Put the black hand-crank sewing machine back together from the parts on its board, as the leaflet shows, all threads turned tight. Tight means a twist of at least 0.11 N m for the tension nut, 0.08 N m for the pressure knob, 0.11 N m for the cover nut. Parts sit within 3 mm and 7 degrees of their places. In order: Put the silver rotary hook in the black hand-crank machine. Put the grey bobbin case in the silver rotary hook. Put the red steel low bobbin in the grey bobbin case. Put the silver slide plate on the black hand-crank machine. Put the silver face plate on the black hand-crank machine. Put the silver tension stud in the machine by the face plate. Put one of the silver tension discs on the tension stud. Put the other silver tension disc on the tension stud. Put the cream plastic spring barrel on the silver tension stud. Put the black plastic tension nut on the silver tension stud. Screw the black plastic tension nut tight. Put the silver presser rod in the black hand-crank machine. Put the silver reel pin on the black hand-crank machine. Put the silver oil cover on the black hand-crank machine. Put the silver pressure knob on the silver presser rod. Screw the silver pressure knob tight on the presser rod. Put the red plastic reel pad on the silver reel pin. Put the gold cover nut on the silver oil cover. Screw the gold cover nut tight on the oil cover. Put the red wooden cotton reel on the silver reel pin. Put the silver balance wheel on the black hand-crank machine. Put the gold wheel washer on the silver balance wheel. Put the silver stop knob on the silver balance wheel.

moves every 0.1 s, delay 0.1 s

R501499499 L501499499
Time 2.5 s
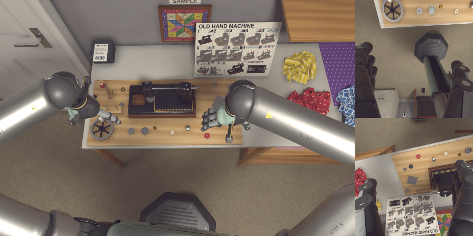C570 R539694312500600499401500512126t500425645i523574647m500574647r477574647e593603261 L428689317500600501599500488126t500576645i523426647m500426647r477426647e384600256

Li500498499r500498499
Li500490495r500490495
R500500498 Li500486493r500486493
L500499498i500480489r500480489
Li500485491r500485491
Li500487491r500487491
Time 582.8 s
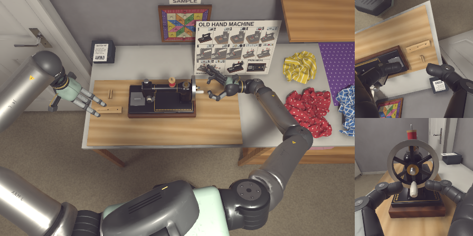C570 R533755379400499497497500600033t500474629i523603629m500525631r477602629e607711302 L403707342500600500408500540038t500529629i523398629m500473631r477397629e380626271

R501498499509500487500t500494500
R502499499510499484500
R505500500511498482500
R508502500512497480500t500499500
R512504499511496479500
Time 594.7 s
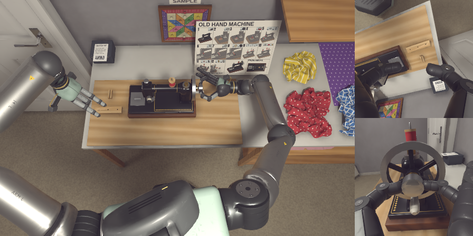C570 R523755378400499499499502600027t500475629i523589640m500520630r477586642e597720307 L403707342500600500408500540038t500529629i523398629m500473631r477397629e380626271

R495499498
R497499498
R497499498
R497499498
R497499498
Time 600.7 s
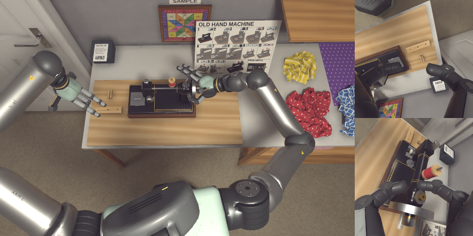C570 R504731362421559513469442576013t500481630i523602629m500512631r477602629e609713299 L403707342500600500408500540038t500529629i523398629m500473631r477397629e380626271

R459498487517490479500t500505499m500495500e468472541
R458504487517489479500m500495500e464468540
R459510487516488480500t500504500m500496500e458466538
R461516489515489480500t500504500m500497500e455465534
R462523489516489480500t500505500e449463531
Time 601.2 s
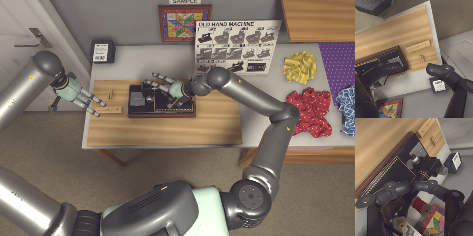C570 R483734357444581520434442548001t500487629i523602629m500505630r477602629e592697320 L402707342500600500408500540038t500529629i523398629m500473631r477397629e380626271

R465529489517490480500t500505500e446463526
R469533489517491480500t500505500e441466522
R473535491516492480500t500501499e433468517
R478535492515492480500t500502498i500497503m500496498r500497502e431471509
R483531494514492479500i500496504r500496504e427473502
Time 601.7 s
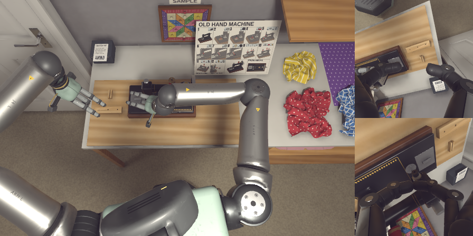C570 R466752353472588538409463519000t500491630i523602629m500505631r477602629e562678333 L402707342500600500408500540038t500529629i523398629m500473631r477397629e380626271

R487527496511492478500i500494505r500496503e426476495
R491518498508492478500i500494505m500496498r500496504e432475489
R496512500505492481500i500496503r500494505e444477485
R499510505502495487500i500496503r500494504e464485488
R501510508501498494500r500497502e483496494
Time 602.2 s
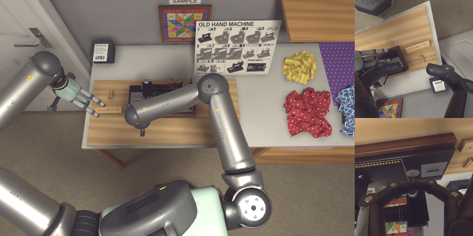C570 R461763353498587550400498500000t500490629i523595635m500504631r477596635e526664330 L402707342500600500408500540038t500529629i523398629m500473631r477397629e380626271

R502506505t500501499i500497502m500497498r500498501
R502502501r500498501
Ri500498501
hold
hold
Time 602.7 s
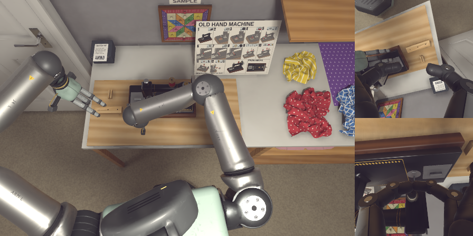C570 R462766355501586550400501500000t500490629i523591638m500504631r477591638e522663329 L402707342500600500408500540038t500529629i523398629m500473631r477397629e380626271

hold
R502500500m500498498
R503500500
hold
R502499499t500501499
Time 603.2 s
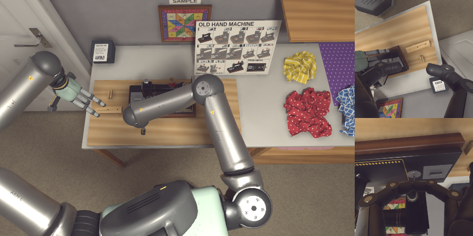C570 R462766355500587550400501500000t500490629i523591638m500505630r477591638e522663329 L402707342500600500408500540038t500529629i523398629m500473631r477397629e380626271

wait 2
R501499500
R502499502
R503499504
R503499505
R502498505
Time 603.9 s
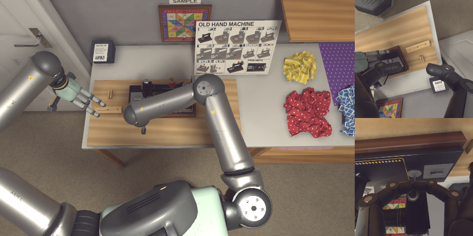C570 R462766356500587550400501500000t500490629i523591638m500504630r477591638e523663329 L402707342500600500408500540038t500529629i523398629m500473631r477397629e380626271

R502498505
R502499504
R502499504499499501500
R502499504
R502499503500500500500
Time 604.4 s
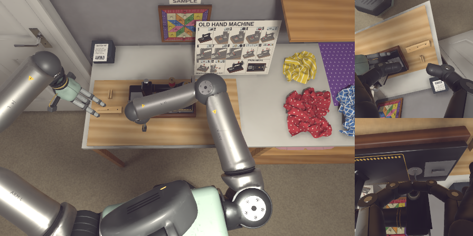C570 R463766359500587550400500499000t500490629i523591638m500504630r477591638e524663330 L402707342500600500408500540038t500529629i523398629m500473631r477397629e380626271

R502499502
R501499502
R501499502
R501499502
R501499502
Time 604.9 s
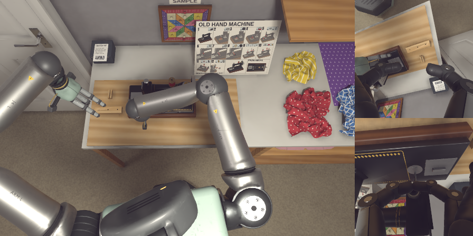C570 R463765361500587550400501499000t500490629i523591638m500504630r477591638e525664330 L402707342500600500408500540038t500529629i523398629m500473631r477397629e380626271

R501499502
R501499501
R501499502
R501499502
R502500502m500498499
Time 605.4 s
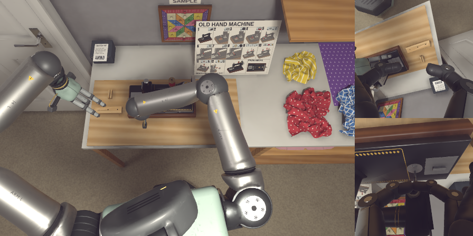C570 R463765363500587550400501499000t500490629i523591638m500504630r477591638e525664330 L402707342500600500408500540038t500529629i523398629m500473631r477397629e380626271

R502500502
R501499503
R501499504
R501499505t500504498m500493495
R501500500t500508495i500498502m500486490r500498502
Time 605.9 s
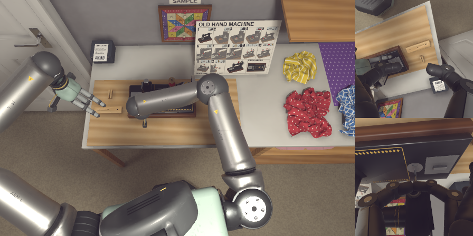C570 R463765363500587549400501499000t500490628i523591638m500505630r477591638e525664330 L402707341500600500408500540038t500529629i523398629m500473631r477397629e380626271

Rt500510493i500494504m500483487r500495503
Ri500493504m500484488r500493504
Rt500509494i500495503m500485488r500493504
Rt500508494i500495503r500493504
Ri500495503r500494503
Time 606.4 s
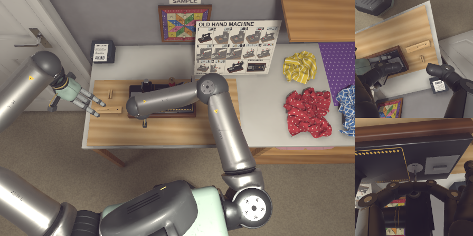C570 R463766363500587550400501499000t500491627i523585642m500504629r477585641e525664330 L402707342500600500408500540038t500529629i523398629m500473631r477397629e380626271

R501499499i500496502m500486489r500495502
R501498491t500503496i500502499m500492492r500502499
R501496481t500491501i500511493m500508499r500512493
R502495472t500482503i500514492m500522502r500519489
R501494469t500481503i500517488m500524504r500518488e493491496
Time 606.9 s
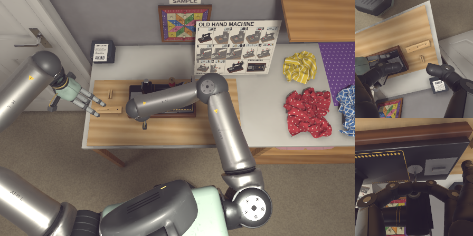C570 R463765360500587550400501499000t500490626i523584642m500504627r477583643e525663330 L402707342500600500408500540038t500529629i523398629m500473631r477397629e380626271

R501494472t500487501i500512491m500517503r500513490e489484493
R502495478t500494500i500508493m500507501e489486493
R501498486m500501500e493494496
Rt500500501m500499500
Rt500501501
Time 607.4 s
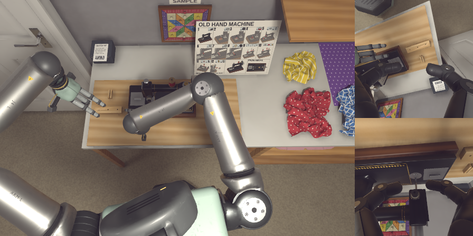C570 R463763347500587550400500499036t500473628i523601630m500526631r477599633e520658327 L402707341500600500408500540038t500529629i523398629m500473631r477397629e380626271

R502499500
Rm500499500
Rt500501500m500499500
Rt500501500m500499500
Rm500499500
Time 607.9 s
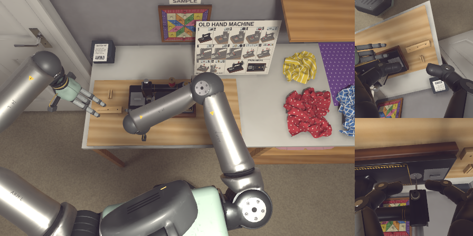C570 R463763347500587550400501499034t500473629i523602629m500525631r477599633e521658327 L402707342500600500408500540038t500529629i523398629m500473631r477397629e380626271

Rt500502500m500499500
Rm500499500
Rt500501500
hold
hold
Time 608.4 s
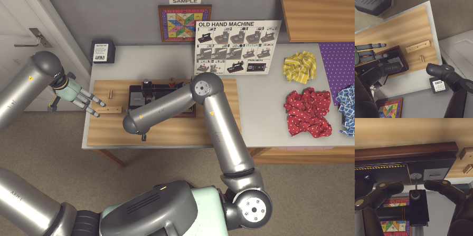C570 R463763347500587550400501499031t500475629i523602629m500523631r477599633e520658327 L402707342500600500408500540038t500529629i523398629m500473631r477397629e380626271

hold
hold
hold
hold
hold
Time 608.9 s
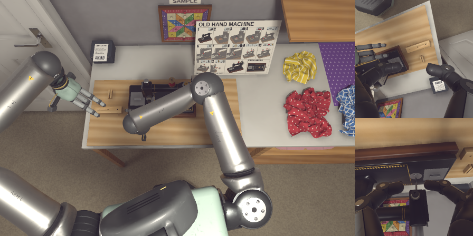C570 R463763347500587550400501499031t500475629i523602629m500523631r477599633e520658327 L402707342500600500408500540038t500529629i523398629m500473631r477397629e380626271

done
